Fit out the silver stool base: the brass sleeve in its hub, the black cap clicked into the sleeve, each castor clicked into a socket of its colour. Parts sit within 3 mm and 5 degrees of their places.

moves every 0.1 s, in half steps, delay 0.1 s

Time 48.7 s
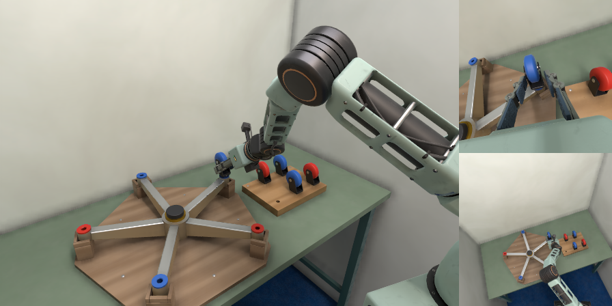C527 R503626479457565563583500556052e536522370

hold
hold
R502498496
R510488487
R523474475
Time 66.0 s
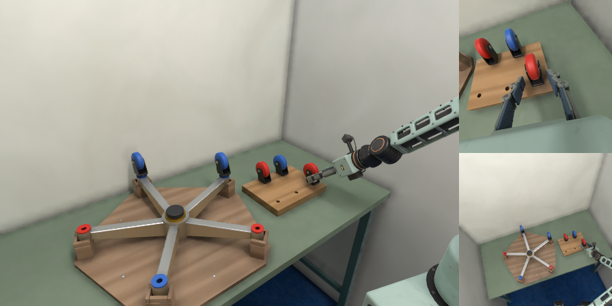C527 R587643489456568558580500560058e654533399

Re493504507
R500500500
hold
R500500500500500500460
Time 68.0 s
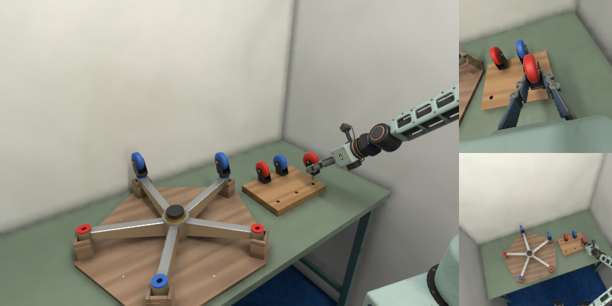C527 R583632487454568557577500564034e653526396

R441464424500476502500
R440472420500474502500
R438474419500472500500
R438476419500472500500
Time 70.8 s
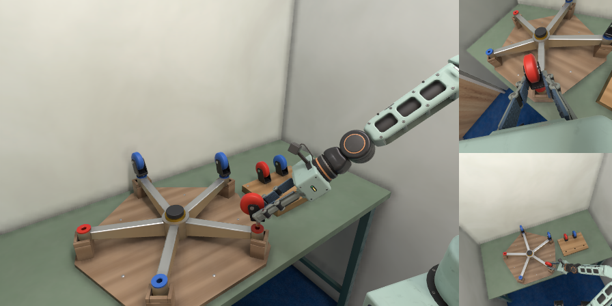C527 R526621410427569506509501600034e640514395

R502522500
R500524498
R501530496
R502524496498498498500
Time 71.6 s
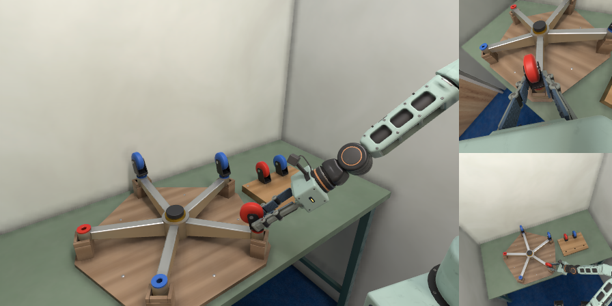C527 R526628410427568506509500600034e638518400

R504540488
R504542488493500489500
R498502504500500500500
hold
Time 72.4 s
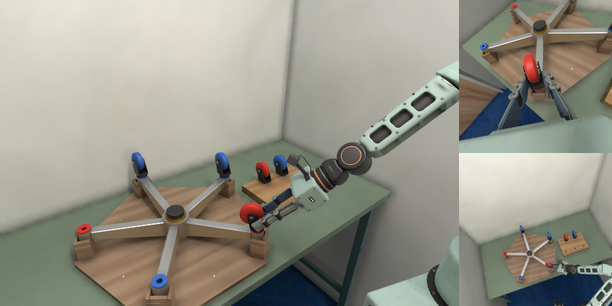C527 R526628410427568506508500600034e639519400

R498502500500502500500
hold
R496500499
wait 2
R498498500
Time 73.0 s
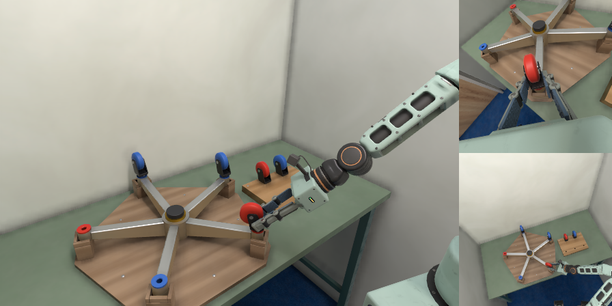C527 R526628410427568507509500600034e638518400

hold
hold
R496498499500500500524
hold
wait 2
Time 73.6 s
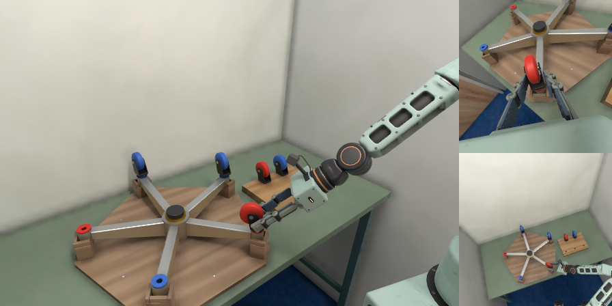C527 R526628410427568507509500600048e638518400

hold
hold
R508494501
R522482501
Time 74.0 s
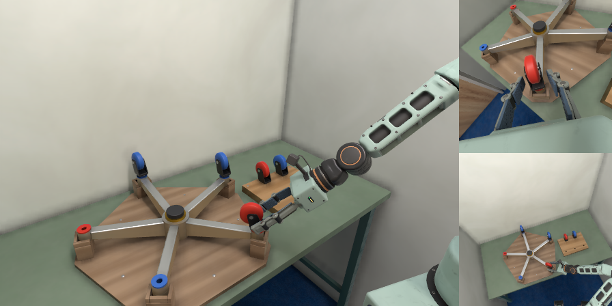C527 R526628410427568506509500600058e638518400

R541468507500502500500
R556456519502508502500
R561458540502514502500
R561468562502522502500
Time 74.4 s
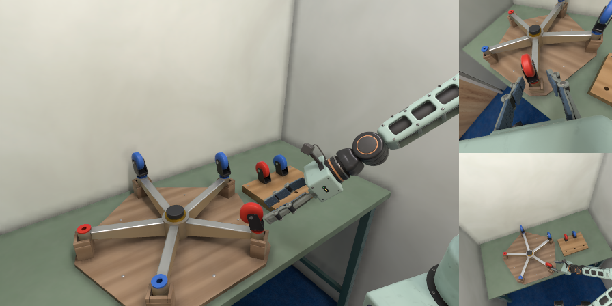C527 R536621413427568510513499599058e648516392

R552484583499528504500
R538498594501530504500
R528512598501532504500
R519518599501534504500
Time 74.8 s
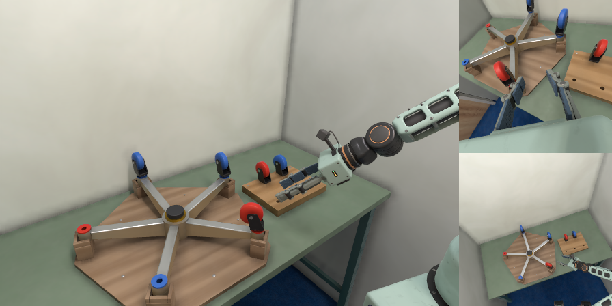C527 R546618432429566526533499594058e656515385

R515524599502534502500e457496537
R512528598502534502500e444496543
R507530600504536502500e440502547
R504534597504536502500e437510548
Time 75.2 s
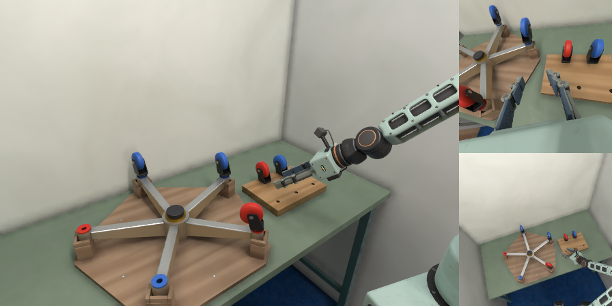C527 R549623454436564543556500583058e649516392

R500538595502534502500e435518552
R496542592502530502500e435526552
R493544586502528502500e435532550
R487544571502524502500e440536545
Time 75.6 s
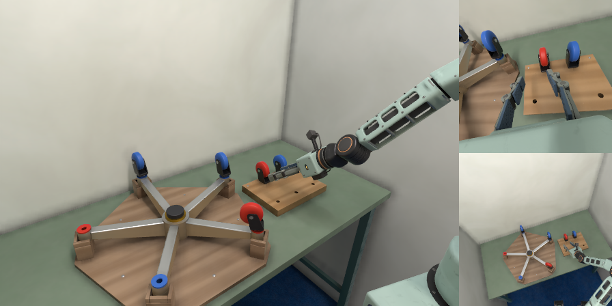C527 R549632475447561558574500567058e636521403

R485540553502518500500e451534536
R485530534
R488518519
R493510507
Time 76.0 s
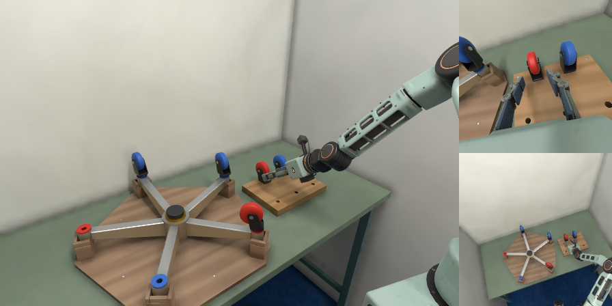C527 R546639485452560564580500559058e627529411

R498502502500502500500
hold
hold
hold
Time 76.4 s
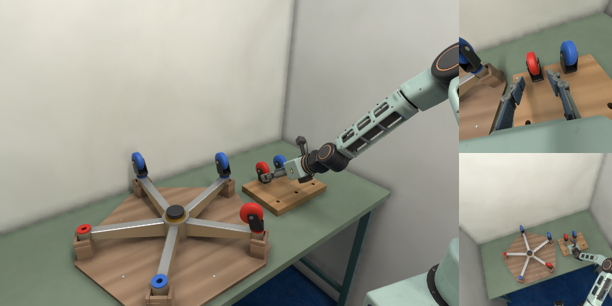C527 R546640486453560565581500559058e626530412

R490510515
R482520530
R480524534
R485520524
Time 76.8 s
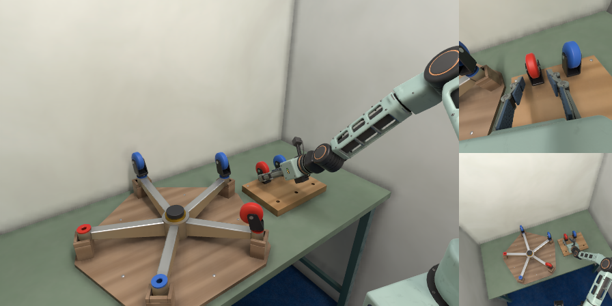C527 R543643490453560564581500559058e624533414

R492514513
R497506506
hold
hold
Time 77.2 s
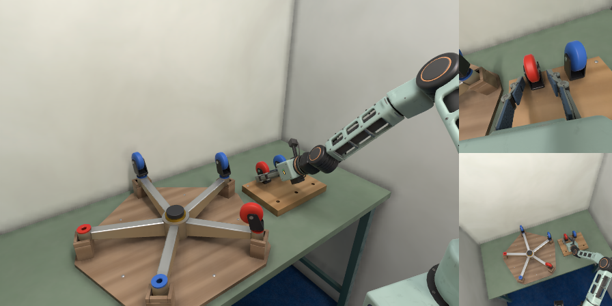C527 R541645493453560564581500559058e622537416

R500500500500500500460
R500500500500500500460
R500500500500500500460
R500500500500500500460
R500500500500500500466
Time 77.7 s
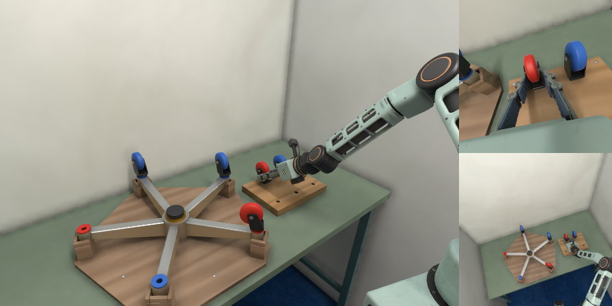C527 R541645493453560564581500559034e621537416

hold
hold
hold
hold
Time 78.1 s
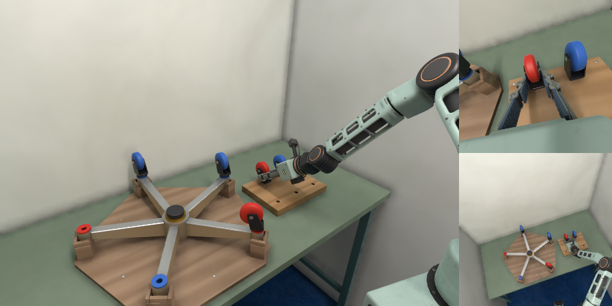C527 R541645493453560564581500559034e621537416

hold
R500484500
R500468500
R500452500
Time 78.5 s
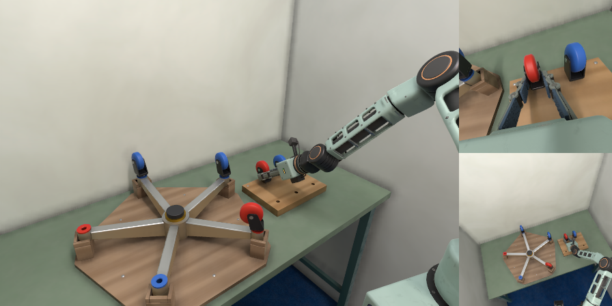C527 R541643493453560564581500559034e621536416

R498440500
R492420497500496500500
R485404492500492500500
R470402482502492500500
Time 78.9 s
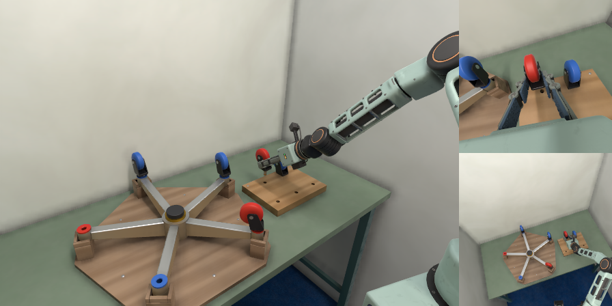C527 R540628492452561563580500560034e621525411

R455410474502492500500
R438424464500490500500
R429438459500490500500e450448465
R420452451500490500500
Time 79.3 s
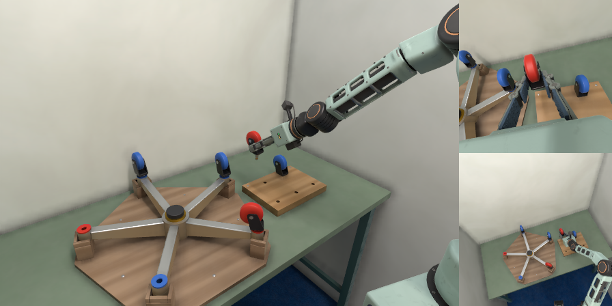C527 R529610486448561560575500566034e616511402

R416464447500490500500
R414472447500490502500
R414480449500490502500
R410486446500488500500
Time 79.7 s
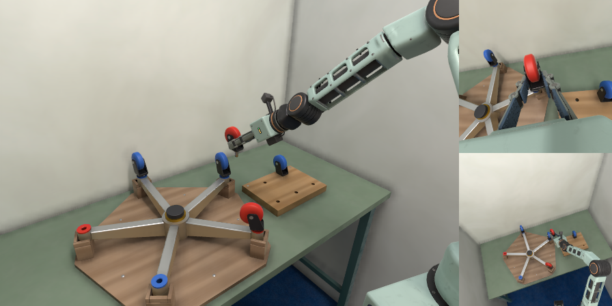C527 R511603475443561556570500571034e604503396

R410490444502488500500
R412496444500490500500
R410500444500490500500
R410504444500488500500
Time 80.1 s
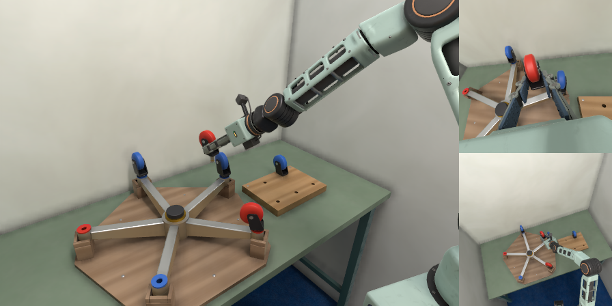C527 R491601463439561551564500576034e591501393

R410506444500488500500e437506486
R412508444500490500500e436508484
R410508444500490502500e438512484
R412508444500488502500e438514484
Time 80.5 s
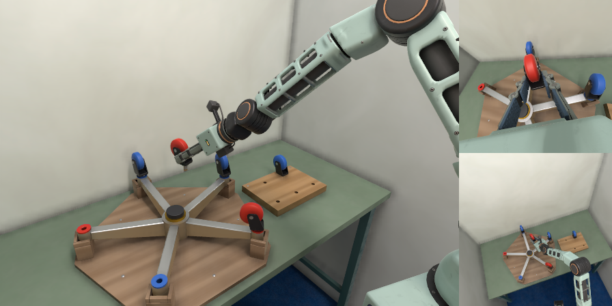C527 R471603451435561546558500582034e578503390

R414508445500488500500e440516482
R412510444500490500500e438520480
R412510444502490500500e437522476
R413510442502490500500e437524474
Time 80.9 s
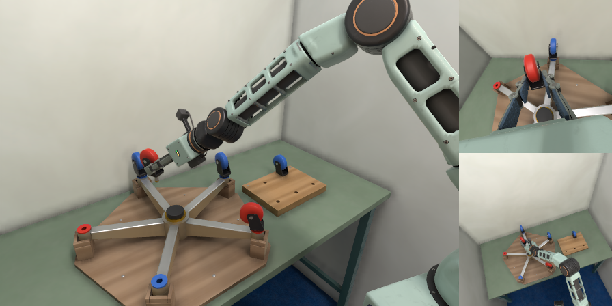C527 R452605439431561540551500586034e563506386

R411510442500490500500e435526469
R412512444500490500500e434530465
R412512444500490502500e434532461
R412514444500492502500e435536455
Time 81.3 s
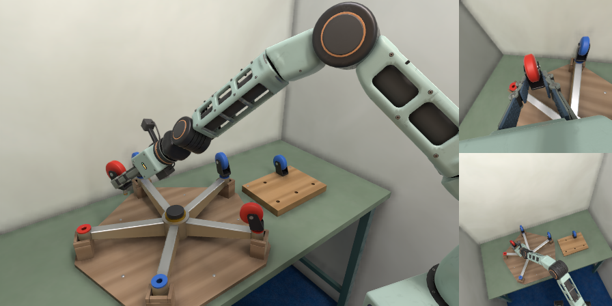C527 R432608427429561535544500590034e549512378

R416514447502492500500
R422516450502492500500
R433516457
R451516470500498502500
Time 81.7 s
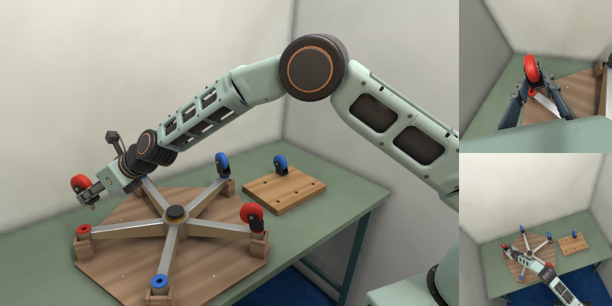C527 R414611416427561530538500592034e535521367

R470514480
R489508494
R496502499
R500498500
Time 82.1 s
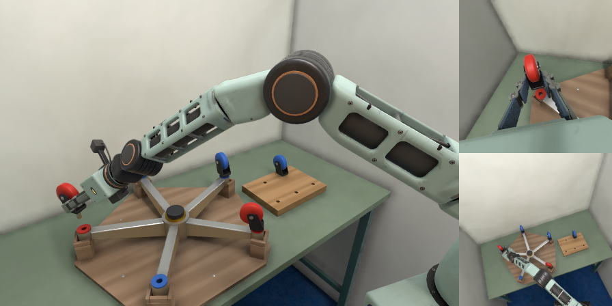C527 R408614412426561530538500592034e528527362

hold
hold
hold
R509514495
R517526490
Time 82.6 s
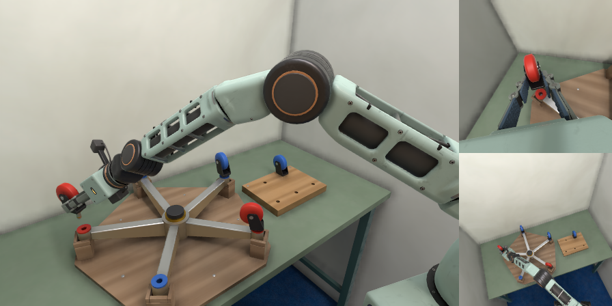C527 R408614412426561530538500592034e529527362

R513526492
R504516499
R500514500
R500514498
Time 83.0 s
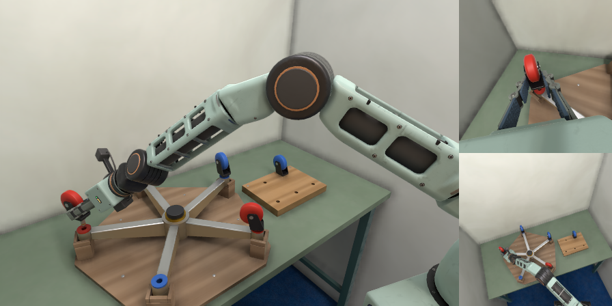C527 R410619411426561530538500592034e530527366

R502516498
R502518500
R500522502
R502530502
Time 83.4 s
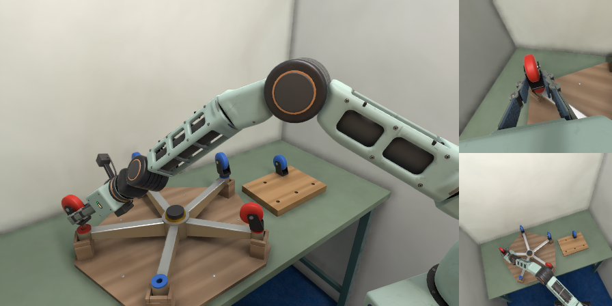C527 R410622410426560530538500593034e530530368

R502530498498500498500
R504530497499500494500
R504538497497498494500
R505552495495498491500
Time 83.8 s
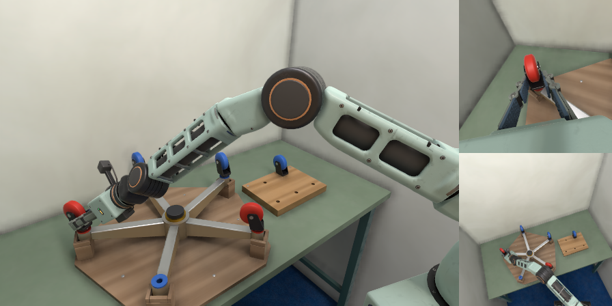C527 R410627411426561530538500593034e528533369

R507568493493498489500
R507580491492498485500
R507584491
hold
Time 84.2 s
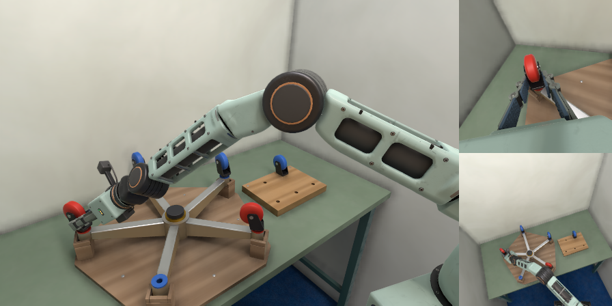C527 R410627411426561530537500593034e528535369

hold
R492512503500500498500
hold
hold
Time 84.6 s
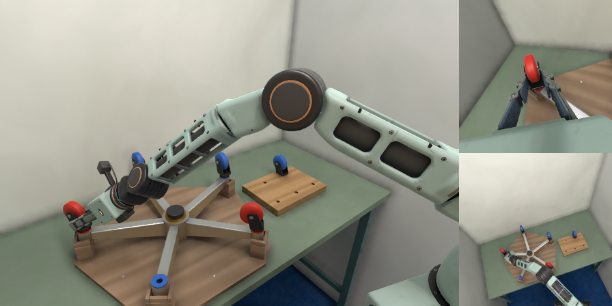C527 R410627411426561530538500593034e528534369

hold
hold
R494510503500500500500
R494508503
R494506503500500502500
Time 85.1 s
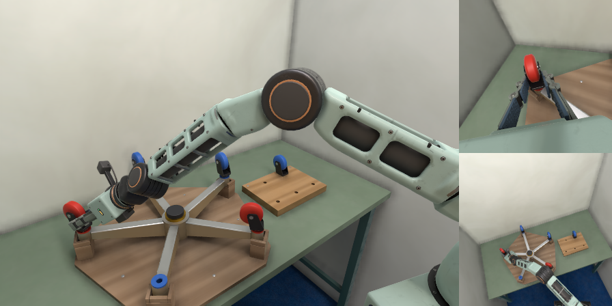C527 R410627411426561530537500593034e528533369

R493504505
hold
hold
R493504505500500502524
hold
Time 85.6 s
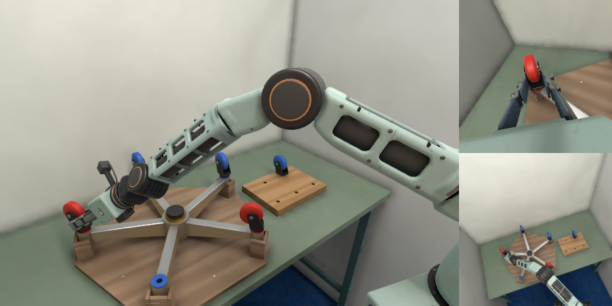C527 R410627411426561530537500593034e529533370

hold
hold
hold
hold
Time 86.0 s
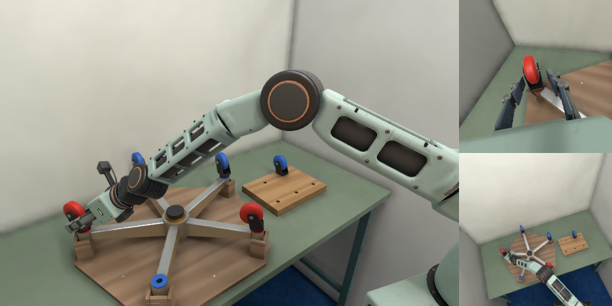C527 R409628411426560530537500593058e529534371

R508492497
R521476495
R541460497500502500500
R564452504500504498500
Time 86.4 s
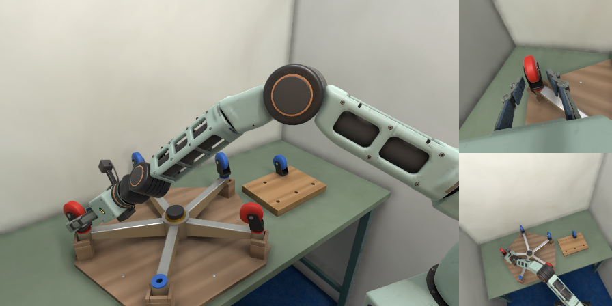C527 R411625411426560530537500593058e531531372

R583454515498506498500
R595462526498506498500
R600474537498508498500
R601482543498508498500e569452529
